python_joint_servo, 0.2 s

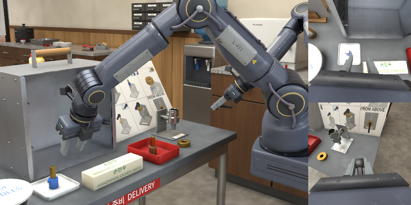R joints 34 42 40 131 28 -32 106, 481 -124 109, 67 31 -68, 42 -91 0, 23. L joints 37 35 -17 78 -144 -40 -80, 501 575 120, 51 -6 -86, -9 -100 1, 40. Torso joints 468. Base. Camera -307 1131 486, 65 -72 -24, -74 -67 0
right.servo_j([0.594, 0.727, 0.704, 2.285, 0.493, -0.553, 1.847])
right.gripper.move(0.023)
left.servo_j([0.637, 0.609, -0.295, 1.362, -2.520, -0.705, -1.404])
left.gripper.move(0.040)
torso.move(0.468)
base.move(0.000, 0.000, 0.000)

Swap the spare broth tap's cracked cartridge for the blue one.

right.servo_j([0.594, 0.723, 0.704, 2.285, 0.495, -0.551, 1.847])
right.gripper.move(0.000)
left.servo_j([0.626, 0.713, -0.381, 1.203, -2.512, -0.761, -1.326])
torso.move(0.467)
